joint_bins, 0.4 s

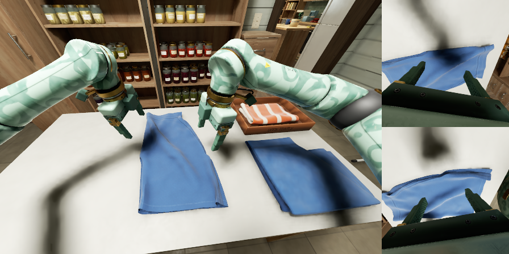R joints 103 32 -75 109 -124 119 112, 476 -89 143, 0 14 -99, -97 -25 -3, 93. L joints 97 36 -68 100 127 -123 -2, 555 153 144, 13 -12 -98, 95 -27 16, 94. Torso joints 218. Base. Head -6 43. Camera 203 -8 436, 73 -7 -68, -10 -100 0

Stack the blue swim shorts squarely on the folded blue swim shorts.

129 127 127 127 128 129 128 222 128 128 128 128 128 128 128 223 128 128 128 128 128 128
